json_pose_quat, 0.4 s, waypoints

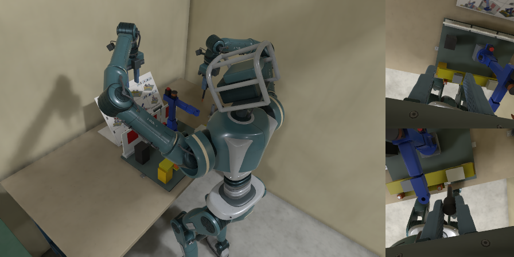R 321 -91 432, 7 2 -100, 25 -97 0, 19. L 441 230 488, 0 0 -100, 25 -97 -1, 44. Base. Camera -382 635 1029, 55 -52 -65, -63 -77 9
{"right": {"position": [0.321, -0.091, 0.432], "rotation": [0.006, -0.991, -0.125, -0.037], "gripper": 0.019}, "left": {"position": [0.441, 0.230, 0.488], "rotation": [0.003, -0.992, -0.124, 0.002], "gripper": 0.044}, "base": [0.000, 0.000, 0.000]}

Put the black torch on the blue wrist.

{"right": {"position": [0.283, -0.032, 0.455], "rotation": [0.005, -0.991, -0.125, -0.040], "gripper": 0.015}}
